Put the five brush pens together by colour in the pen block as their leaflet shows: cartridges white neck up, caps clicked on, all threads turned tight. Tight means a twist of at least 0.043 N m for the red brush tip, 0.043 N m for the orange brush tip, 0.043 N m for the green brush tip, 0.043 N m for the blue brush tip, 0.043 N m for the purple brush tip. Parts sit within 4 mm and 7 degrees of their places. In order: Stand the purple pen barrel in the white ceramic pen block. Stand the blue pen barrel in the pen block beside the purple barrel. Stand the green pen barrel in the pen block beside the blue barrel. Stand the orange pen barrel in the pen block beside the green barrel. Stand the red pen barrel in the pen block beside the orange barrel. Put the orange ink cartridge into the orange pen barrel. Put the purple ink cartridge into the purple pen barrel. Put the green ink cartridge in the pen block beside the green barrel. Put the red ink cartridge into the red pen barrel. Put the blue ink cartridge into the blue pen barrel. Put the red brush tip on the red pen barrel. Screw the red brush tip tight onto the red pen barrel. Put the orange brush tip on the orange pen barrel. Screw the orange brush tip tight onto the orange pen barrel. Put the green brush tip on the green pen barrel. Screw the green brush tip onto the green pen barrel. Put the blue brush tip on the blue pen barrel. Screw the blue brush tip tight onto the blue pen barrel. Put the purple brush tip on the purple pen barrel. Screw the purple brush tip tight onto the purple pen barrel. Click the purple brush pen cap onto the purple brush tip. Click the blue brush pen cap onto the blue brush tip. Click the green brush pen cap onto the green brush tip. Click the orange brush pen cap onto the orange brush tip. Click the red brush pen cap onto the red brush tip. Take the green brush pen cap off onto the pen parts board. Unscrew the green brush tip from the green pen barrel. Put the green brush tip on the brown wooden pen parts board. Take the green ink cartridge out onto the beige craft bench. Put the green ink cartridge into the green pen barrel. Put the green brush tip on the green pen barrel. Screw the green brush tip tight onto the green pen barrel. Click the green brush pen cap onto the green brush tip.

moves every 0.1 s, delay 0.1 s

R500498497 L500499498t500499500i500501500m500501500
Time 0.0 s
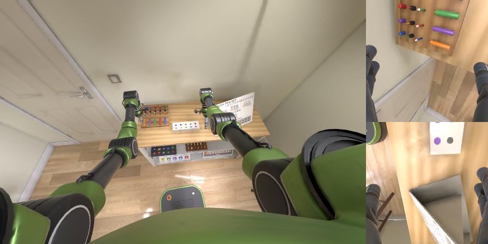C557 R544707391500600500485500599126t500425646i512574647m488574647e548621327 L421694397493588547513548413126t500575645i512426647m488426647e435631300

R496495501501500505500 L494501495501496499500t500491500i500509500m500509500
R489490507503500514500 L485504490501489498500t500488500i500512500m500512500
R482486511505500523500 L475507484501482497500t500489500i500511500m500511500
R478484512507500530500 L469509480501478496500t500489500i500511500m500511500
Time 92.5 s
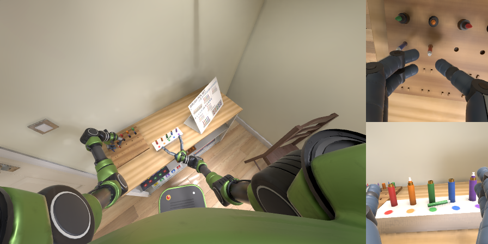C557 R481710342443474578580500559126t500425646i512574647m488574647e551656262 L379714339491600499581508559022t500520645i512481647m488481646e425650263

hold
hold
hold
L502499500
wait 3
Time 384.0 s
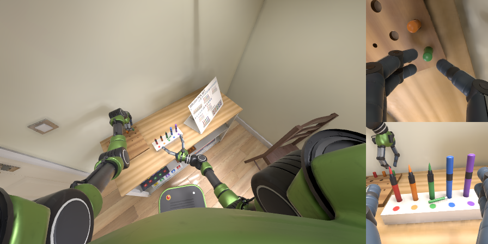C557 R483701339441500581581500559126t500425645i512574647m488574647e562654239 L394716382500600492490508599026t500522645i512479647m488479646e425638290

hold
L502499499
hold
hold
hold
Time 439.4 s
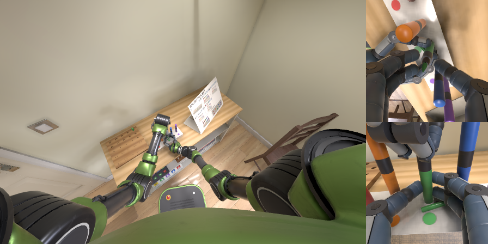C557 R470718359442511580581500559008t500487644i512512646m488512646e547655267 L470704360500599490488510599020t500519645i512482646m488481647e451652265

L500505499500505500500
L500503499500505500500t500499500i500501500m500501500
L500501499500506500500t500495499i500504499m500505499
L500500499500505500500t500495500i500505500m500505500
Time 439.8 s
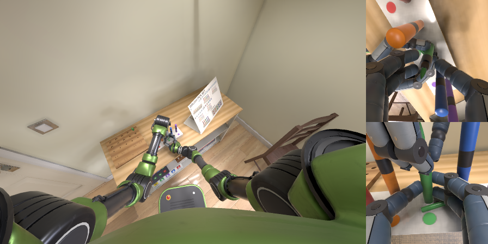C557 R470718359442511580581500559008t500487644i512512646m488512646e547655267 L470707360499599489494510599021t500519645i512481647m488481647e451652264

L500499500500504500500i500505500m500505500
L500499501t500496500i500504500m500504500
Lt500496500i500505500m500505500
L500499500500501500500t500496500i500505500m500505500
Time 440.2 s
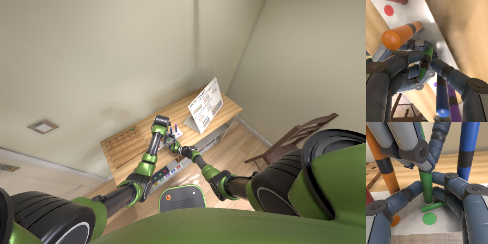C557 R470718359442511580581500559008t500487644i512512646m488512646e548655267 L470707360499599489499511599010t500514645i512487646m488487646e451652265

L500499499t500501500i500501500m500501500
Lt500496498i500503498m500503498
Lt500491496i500507497m500506497
Lt500487494i500509496m500509496
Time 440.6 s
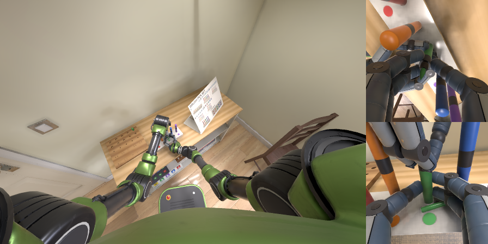C557 R470718359442511580581500559008t500487644i512512646m488512646e547655267 L470707361499599489500511599007t500513645i512488647m488489647e451652265

Lm500508497
Li500509496
L500499499501498500500m500508497
L500499499501489500500
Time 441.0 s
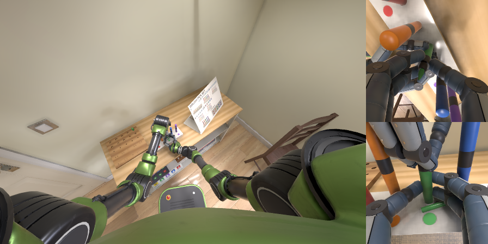C557 R470718359441511580581500559008t500487644i512512646m488512646e548655266 L470707361499599489500511599004t500510644i512489646m488490646e451652265

L499499499501478500500
L499499499500465499500
L498499498501456499500
L498499498501451499500
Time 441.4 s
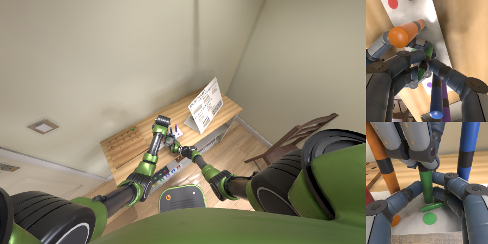C557 R470718359441511580581500559008t500488644i512512646m488512646e548655267 L470707361502599490476510597003t500510644i512489646m488490646e452652265

L499498498501449500500t500492497i500506498m500507497
Rt500521489i500479489m500478489 L499498498501448500500t500494498i500503499m500506498
L499499498501449500500m500507497
L499499498501456500500t500493497
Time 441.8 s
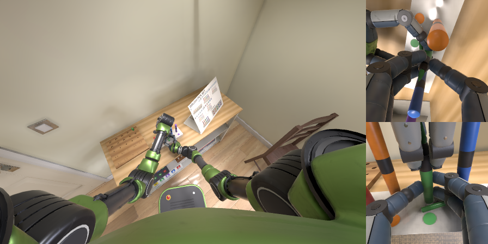C557 R470718359441511580581500559007t500488643i512513646m488513647e548655267 L469707360508600494424510564003t500511644i512491645m488489646e454650269

L499499498500465500500i500504499
L500498498500478500500
L500498499
Lt500492497i500505498
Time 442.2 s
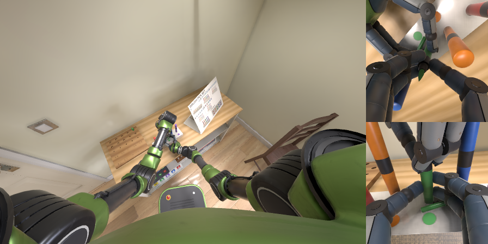C557 R470718359442511580581500559007t500488644i512513646m488513647e547655266 L469707360510600499403510523003t500510644i512490646m488490646e455649273

hold
Li500506498m500508497
hold
L500499499
L500499499500501500500t500496498i500503499m500504498
L501499499500503500500t500499500i500499500m500499500
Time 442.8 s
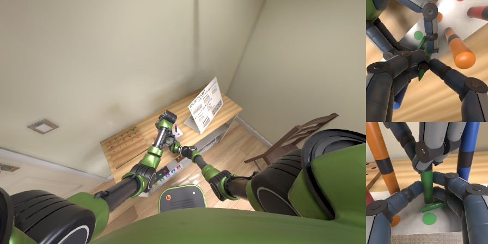C557 R470718359442511580581500559007t500488643i512513646m488513647e547655266 L469707360510600499403510521003t500510644i512490646m488490646e456648273

L502498499500505500500t500501500i500498500m500498500
L501498499500506500500t500503500i500497500m500497500
Rt500520490i500478489 L501499499500517500500t500504500i500496500m500497500
L501500500500536500500t500506500i500494500m500494500
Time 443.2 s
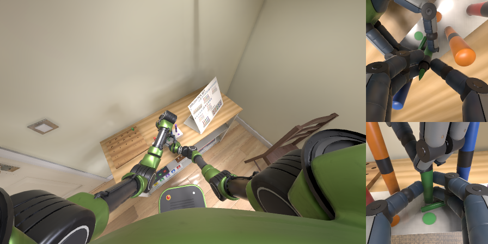C557 R470718359442511580581500559007t500488643i512513646m488513647e547655266 L469707360510600499404510527009t500513645i512487646m488487647e456649273

L501500500499554500500t500506500
L501499499499563501500i500496500
L501499500500565501500t500497501i500504501m500505500
L501499499500565501500t500497501i500504501m500505500
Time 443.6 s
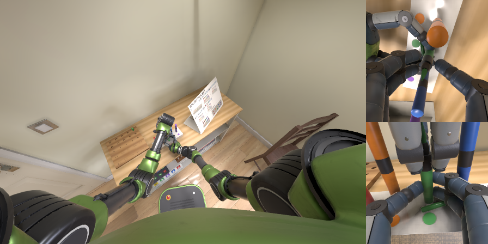C557 R470718359442511580581500559007t500488643i512513646m488513647e547655266 L470707360506599491441511580020t500519645i512482646m488482647e454651268

L500499500500554501500t500496500i500505500m500505500
L500499501501535500500t500495500i500505500m500505500
L500500501t500498499i500503499m500502499
L500500500500502500500t500494498i500505498m500505498
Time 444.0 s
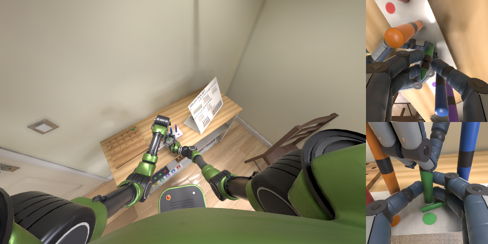C557 R470718359442511580581500559007t500488643i512513646m488513647e548655267 L470707360499599490494510599010t500515645i512487647m488487647e451652265

L499500499500484500500t500490496i500509497m500508497
L498499498500462499500t500488495i500510496m500509497
L498499498501444499500
L498499498502436499500m500508497
